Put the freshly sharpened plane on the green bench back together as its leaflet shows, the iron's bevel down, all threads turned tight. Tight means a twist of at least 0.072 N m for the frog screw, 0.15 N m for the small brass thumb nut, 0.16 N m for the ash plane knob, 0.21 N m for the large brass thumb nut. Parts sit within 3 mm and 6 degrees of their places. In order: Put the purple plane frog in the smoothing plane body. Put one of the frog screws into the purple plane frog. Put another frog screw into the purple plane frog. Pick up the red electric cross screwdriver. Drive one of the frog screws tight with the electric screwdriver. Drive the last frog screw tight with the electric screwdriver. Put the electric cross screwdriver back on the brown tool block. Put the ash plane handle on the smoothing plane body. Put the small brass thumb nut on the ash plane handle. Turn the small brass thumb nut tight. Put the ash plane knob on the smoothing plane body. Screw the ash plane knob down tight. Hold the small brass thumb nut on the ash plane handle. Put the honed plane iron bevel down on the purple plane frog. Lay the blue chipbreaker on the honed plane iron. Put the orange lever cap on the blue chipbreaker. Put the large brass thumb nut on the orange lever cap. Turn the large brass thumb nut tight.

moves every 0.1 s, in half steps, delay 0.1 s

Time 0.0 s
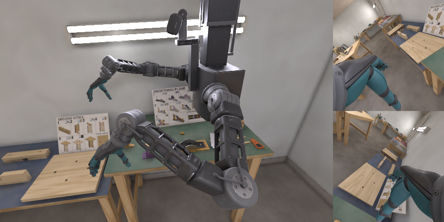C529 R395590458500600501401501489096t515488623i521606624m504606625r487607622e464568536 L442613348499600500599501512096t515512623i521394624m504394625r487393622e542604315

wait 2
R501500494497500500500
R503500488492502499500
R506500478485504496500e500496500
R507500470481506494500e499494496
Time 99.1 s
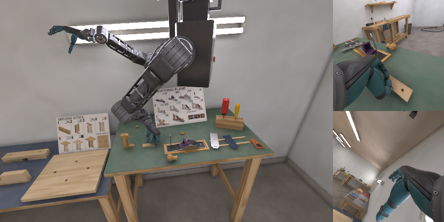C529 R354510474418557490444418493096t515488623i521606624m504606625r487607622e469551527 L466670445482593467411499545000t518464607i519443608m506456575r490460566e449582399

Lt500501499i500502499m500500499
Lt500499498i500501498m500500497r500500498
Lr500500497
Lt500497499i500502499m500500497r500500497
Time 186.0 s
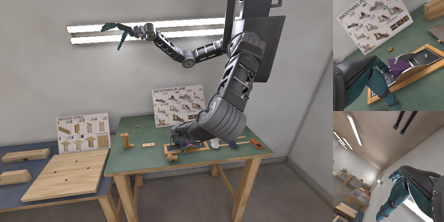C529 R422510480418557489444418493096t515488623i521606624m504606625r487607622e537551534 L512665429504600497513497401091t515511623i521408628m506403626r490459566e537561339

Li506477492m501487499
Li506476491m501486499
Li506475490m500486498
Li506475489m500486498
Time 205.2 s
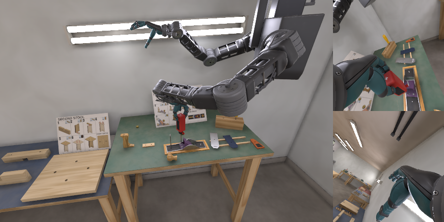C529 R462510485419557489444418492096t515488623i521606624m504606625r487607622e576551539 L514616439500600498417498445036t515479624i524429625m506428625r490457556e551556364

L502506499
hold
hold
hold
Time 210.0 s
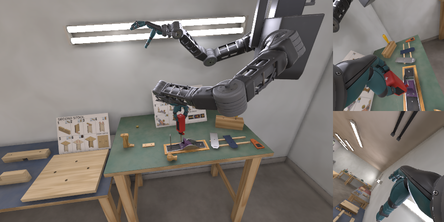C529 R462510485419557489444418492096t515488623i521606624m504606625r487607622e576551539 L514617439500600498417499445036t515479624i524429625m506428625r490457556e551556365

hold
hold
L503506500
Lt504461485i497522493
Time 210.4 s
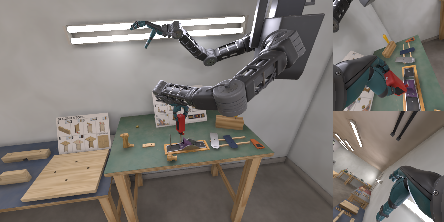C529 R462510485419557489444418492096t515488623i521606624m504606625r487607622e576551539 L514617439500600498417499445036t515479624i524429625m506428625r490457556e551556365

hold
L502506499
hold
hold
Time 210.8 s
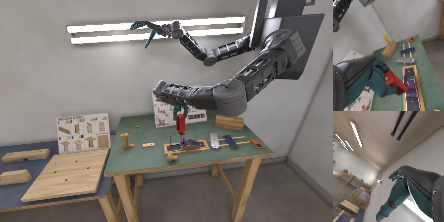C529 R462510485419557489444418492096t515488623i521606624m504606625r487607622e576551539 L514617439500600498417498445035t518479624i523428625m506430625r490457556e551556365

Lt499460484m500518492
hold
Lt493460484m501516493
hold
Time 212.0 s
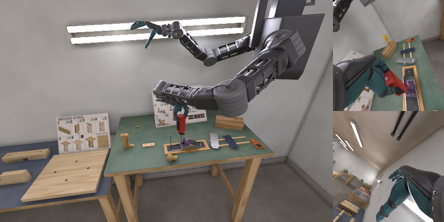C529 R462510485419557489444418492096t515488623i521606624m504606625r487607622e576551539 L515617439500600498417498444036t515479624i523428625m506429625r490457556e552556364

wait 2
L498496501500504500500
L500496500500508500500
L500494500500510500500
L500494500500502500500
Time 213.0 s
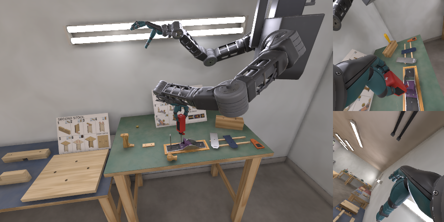C529 R462510485419557489443418492096t515488623i521606624m504606625r487607622e576551539 L515617439500600497420498440036t513479624i523429625m507429625r490457556e552556363

L497490500501484502500
L497490500500498500500
L498490501500510500500t502461485i497519494
L498490501500512500500
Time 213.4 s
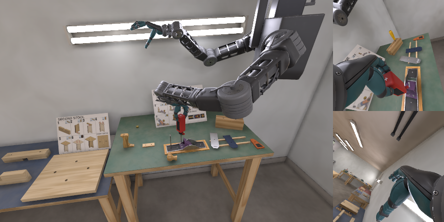C529 R462510485419557489443418492096t515488623i521606624m504606625r487607622e576551539 L515617439500600498426499433035t510479624i525430625m508428625r490457556e554556361

L498490501501508502500t503461485
hold
hold
Lt503461485m498520492
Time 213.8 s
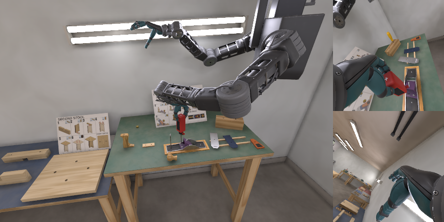C529 R462510485419557489444418492096t515488623i521606624m504606625r487607622e576551539 L515617439500600498423499436036t512479624i524429625m508428625r490457556e553556362

L497492500500494500500
L497492500500478500500
L497490500500482500500t504461485i497520494
L499496498498508501500
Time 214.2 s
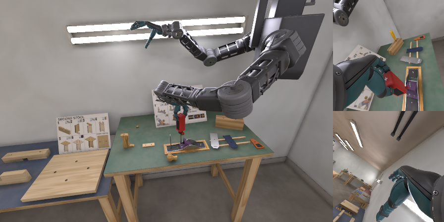C529 R462510485419557489444418492096t515488623i521606624m504606625r487607622e576551539 L514616439500600499429499429035t509479624i525430625m508428625r490457556e554556361

L503502500500530500500t509461486m498522491
L501502502500538500500
L500498497500540500500t510461485e480496527
L500498500498540501500
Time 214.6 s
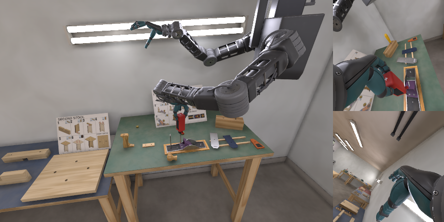C529 R462510485419557489444418492096t515488623i521606624m504606625r487607622e576551539 L514616439499600498417498444035t510479624i524430625m508428625r490457556e552556363

L500498500498520501500
L500500500499486498500
L500498497499468498500
L499498498t508460485
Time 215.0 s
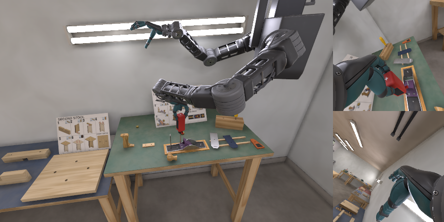C529 R462510485419557489444418492096t515488623i521606624m504606625r487607622e576551539 L515616439500600498414498449036t512479624i524430625m508428625r490457556e551556366

hold
hold
hold
L500494500
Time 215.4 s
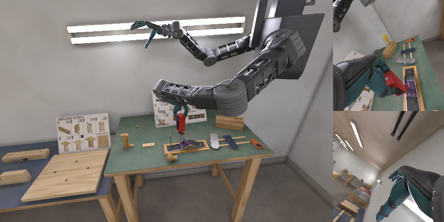C529 R462510485419557489444418492096t515488623i521606624m504606625r487607622e576551539 L514616439500600497417498444036t515480624i524429625m508429625r490457556e552556364

L500488500
L500484500500502500500
L500484497
L502488489
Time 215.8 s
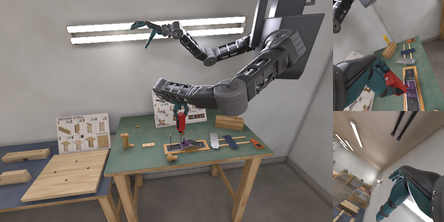C529 R462510485419557489444418492096t515488623i521606624m504606625r487607622e576551539 L514614439500600497417498445036t515480624i524429625m508429625r490457556e552555364

L503492478
L503496470
L501498472t507459485m497520492
L500498483
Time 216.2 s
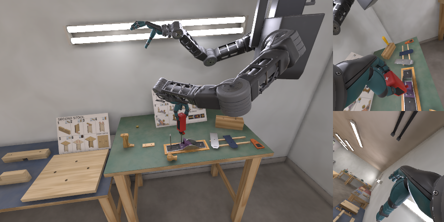C529 R462510485419557489444418492096t515488623i521606624m504606625r487607622e576551539 L515613434500600498417498445036t515480624i524429625m508429625r490457556e553554361

hold
hold
L500498500t502459484m500518492
hold
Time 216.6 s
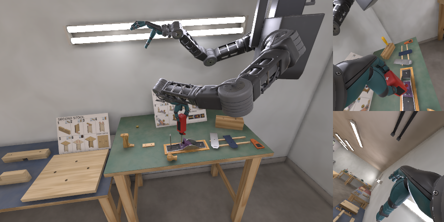C529 R462510485419557489444418492096t515488623i521606624m504606625r487607622e576551539 L515613433500600498417498445035t519480625i523429625m505430625r490457556e554554360

hold
hold
L502502499
L503508500498500501500t501459484
L503510500
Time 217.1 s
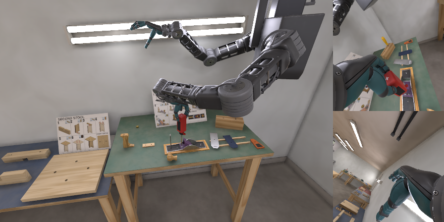C529 R462510485419557489444418492096t515488623i521606624m504606625r487607622e576551539 L515613433500600498417498445036t518480624i523429625m506430625r490457556e554554360

L500506500
L499504498
L500504500
L498504501
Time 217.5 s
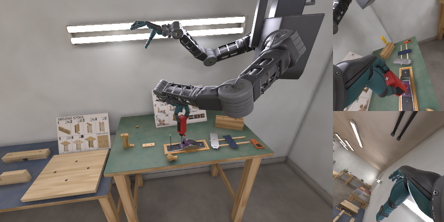C529 R462510485419557489444418492096t515488623i521606624m504606625r487607622e576551539 L515615432499600497417497445036t517480624i523429625m506430625r490457556e554554360

L498504501t501460485
L500506500
L502508499
L502508499
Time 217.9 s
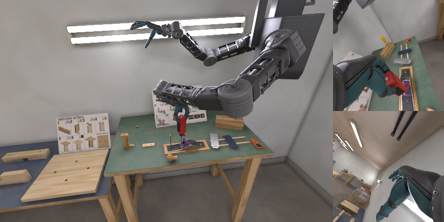C529 R462510485419557489444418492096t515488623i521606624m504606625r487607622e576551539 L515615433499600497417497445036t516480624i523429625m506429625r490457556e554554360

hold
hold
hold
hold
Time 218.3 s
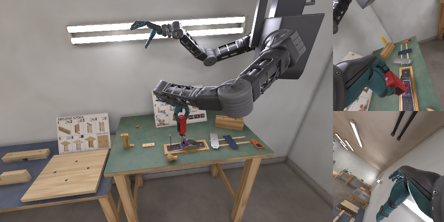C529 R462510485419557489444418492096t515488623i521606624m504606625r487607622e576551539 L515615433499600497417498445036t515480624i523429625m506429625r490457556e554554360

hold
hold
hold
hold
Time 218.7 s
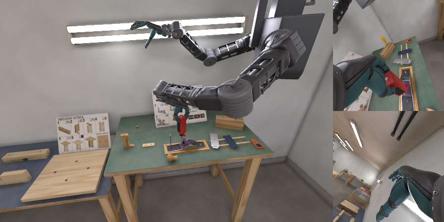C529 R462510485419557489444418492096t515488623i521606624m504606625r487607622e576551539 L515616433499600497417498445036t515480624i523429625m506429625r490457556e554554360

hold
hold
hold
hold
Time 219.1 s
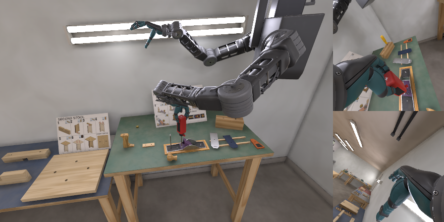C529 R462510485419557489444418492096t515488623i521606624m504606625r487607622e576551539 L515616433499600497417497445036t515480624i523429625m506429625r490457556e554554360

hold
hold
hold
L502502499
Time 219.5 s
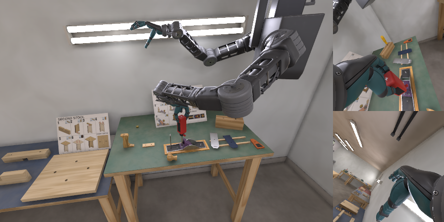C529 R462510485419557489444418492096t515488623i521606624m504606625r487607622e576551539 L515616433499600497417498445036t515480624i523429625m506429625r490457556e554555360

L502496499
L502492499
L500488500
L498484501
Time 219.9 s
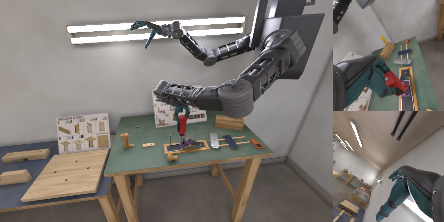C529 R462510485419557489444418492096t515488623i521606624m504606625r487607622e576551539 L516615433499600497417498445036t514480624i523429625m506429625r490457556e554554360

L498484501
hold
hold
hold
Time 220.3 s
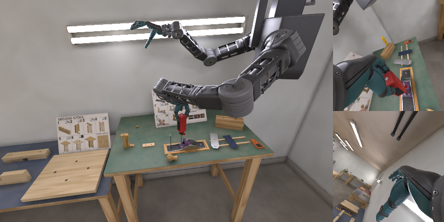C529 R462510485419557489444418492096t515488623i521606624m504606625r487607622e576551539 L515613433499600497417497445036t514480624i523429625m506429625r490457556e554554359

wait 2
L500504497499500498500
L500508497
L500510497499500498500
L500506500
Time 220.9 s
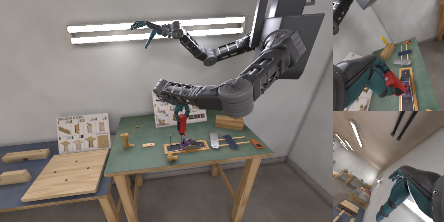C529 R462510485419557489444418492096t515488623i521606624m504606625r487607622e576551539 L516614432500600496417498445036t514480624i523429625m506429625r490457556e554554360

L500504500
L500504500
L500504500
L498504501
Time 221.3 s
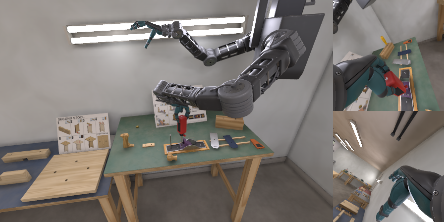C529 R462510485419557489444418492096t515488623i521606624m504606625r487607622e576551539 L516616432500600496417498445036t514480624i523429625m506429625r490457556e554555360

L498504501
L500504500
hold
hold
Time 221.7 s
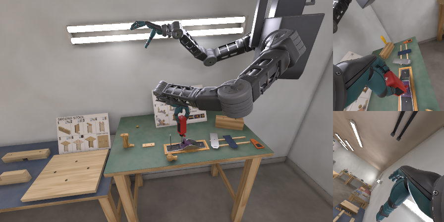C529 R462510485419557489444418492096t515488623i521606624m504606625r487607622e576551539 L516616433500600496417498445036t514480624i523429625m506429625r490457556e554555360

hold
L500506500
hold
hold
hold
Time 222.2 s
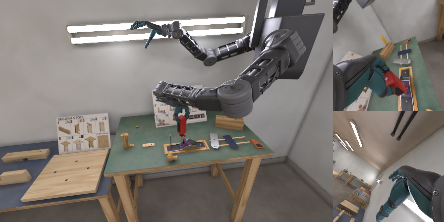C529 R462510485419557489444418492096t515488623i521606624m504606625r487607622e576551539 L515616433500600496417498445036t514480624i523429625m506429625r490457556e554555360

hold
L500506497
Lt505460485m499519493
hold
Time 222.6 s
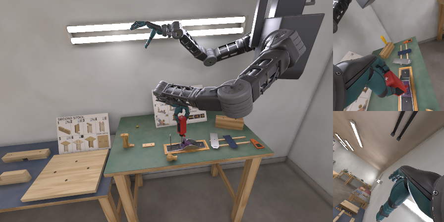C529 R462510485419557489444418492096t515488623i521606624m504606625r487607622e576551539 L515616433500600496417498445036t514480624i523429625m506429625r490457556e554555360

L502506499
hold
hold
hold
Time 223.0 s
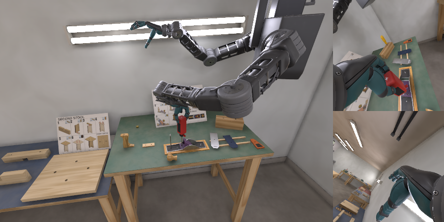C529 R462510485419557489444418492096t515488623i521606624m504606625r487607622e576551539 L515616433500600496417498445036t515480624i523429625m505429625r490457556e554555360

hold
L502506499
hold
hold
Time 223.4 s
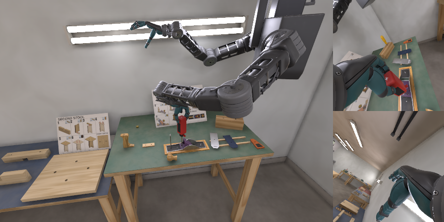C529 R462510485419557489444418492096t515488623i521606624m504606625r487607622e576551539 L515616433500600496417498445036t515480624i523429625m505429625r490457556e554555360

hold
Lt503460484
L502506499
hold
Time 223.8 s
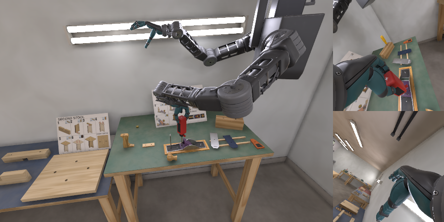C529 R462510485419557489444418492096t515488623i521606624m504606625r487607622e576551539 L515616433500600496417498445036t515480624i523429625m505429625r490457556e554555360

hold
L502506499
hold
hold
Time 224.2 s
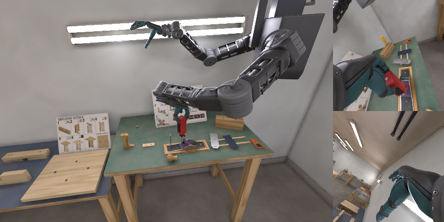C529 R462510485419557489444418492096t515488623i521606624m504606625r487607622e576551539 L515616433500600496417498445036t515480624i523429625m505429625r490457556e554555360

hold
L502506499
hold
Le497496500
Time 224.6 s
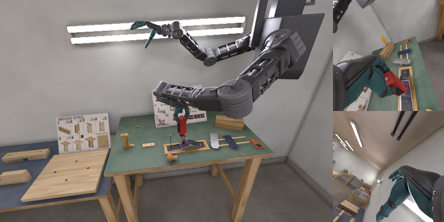C529 R462510485419557489444418492096t515488623i521606624m504606625r487607622e576551539 L515617433500600496417498445036t515480624i523429625m505429625r490457556e554555360

hold
hold
hold
L502508499
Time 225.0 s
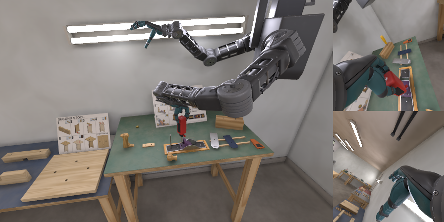C529 R462510485419557489444418492096t515488623i521606624m504606625r487607622e576551539 L515617433500600496417498445036t515480624i523429625m505429625r490457556e554554360

hold
Lt502460485m500518493
hold
hold
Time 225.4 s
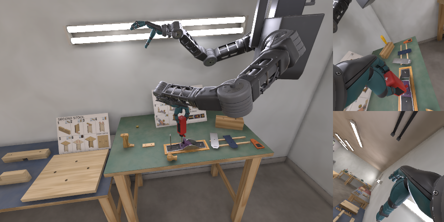C529 R462510485419557489444418492096t515488623i521606624m504606625r487607622e576551539 L515617433500600496417498445036t514480624i523429625m505429625r490457556e554554360

hold
hold
hold
hold
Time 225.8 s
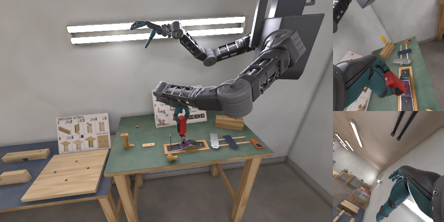C529 R462510485419557489444418492096t515488623i521606624m504606625r487607622e576551539 L515617433500600496417498445036t513480624i523429625m505429625r490457556e554554360

hold
hold
hold
Lt505460485i498521493
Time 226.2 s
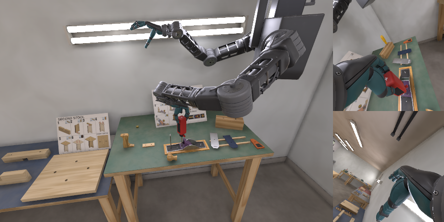C529 R462510485419557489444418492096t515488623i521606624m504606625r487607622e576551539 L515617433500600496417498445036t513479624i523429625m505429625r490457556e554554360

hold
hold
hold
hold
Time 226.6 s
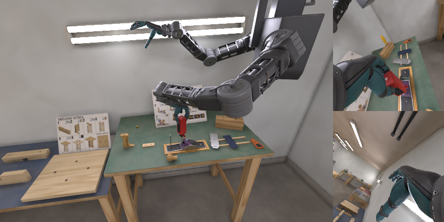C529 R462510485419557489444418492096t515488623i521606624m504606625r487607622e576551539 L515617433500600496417498445036t513480624i523429625m505429625r490457556e554554360

hold
L502508499
hold
hold
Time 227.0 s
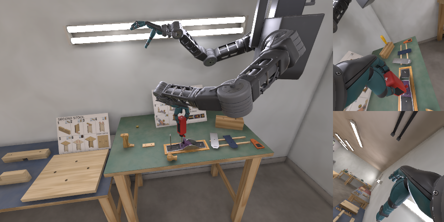C529 R462510485419557489444418492096t515488623i521606624m504606625r487607622e576551539 L515617433500600496417498445036t513480624i523429625m505429625r490457556e554554360

hold
hold
hold
hold
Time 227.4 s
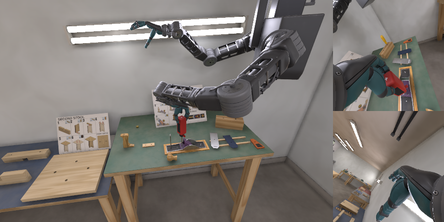C529 R462510485419557489444418492096t515488623i521606624m504606625r487607622e576551539 L515617433500600496417498445036t513480624i523429625m505429625r490457556e554554360

Lt506460485
hold
hold
hold
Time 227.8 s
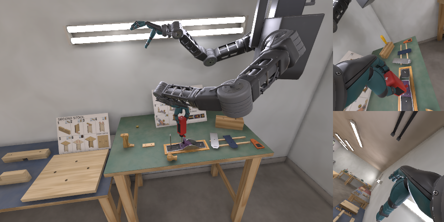C529 R462510485419557489444418492096t515488623i521606624m504606625r487607622e576551539 L515617433500600496417498445036t516480624i523429625m505429625r490457556e554555360

hold
hold
hold
L503506498t500459484m500517494
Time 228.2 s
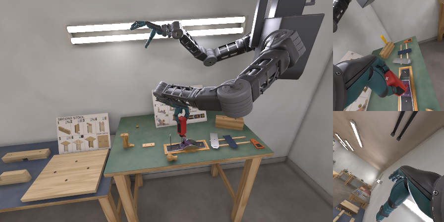C529 R462510485419557489444418492096t515488623i521606624m504606625r487607622e576551539 L515617433500600496417498444035t519480624i523429625m505430625r490457556e554555360

hold
hold
Lt496459484m501515494
hold
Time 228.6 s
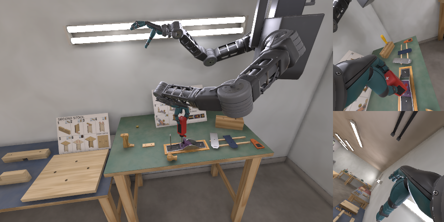C529 R462510485419557489444418492096t515488623i521606624m504606625r487607622e576551539 L515617433500600496417498444035t521480624i522428625m505432624r490457556e554555360

hold
Lt493459484m500514495
hold
hold
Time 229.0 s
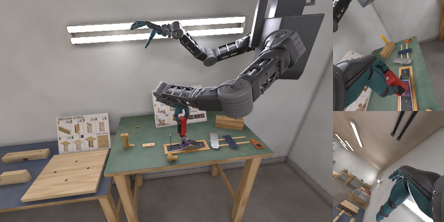C529 R462510485419557489444418492096t515488623i521606624m504606625r487607622e576551539 L515617433500600496418498443035t521480624i522428625m506432624r490457556e554555360

Lt491459484
hold
Lt490459484i500522493
L502504499
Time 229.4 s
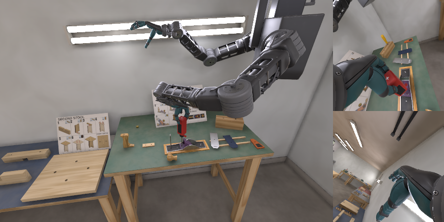C529 R462510485419557489444418492096t515488623i521606624m504606625r487607622e576551539 L515617432500600496418498443035t521480624i522428625m506432624r490457556e554554360

L502500499t489459484
L502498499
L503498500
L501498502t494460484i498521494m500517494
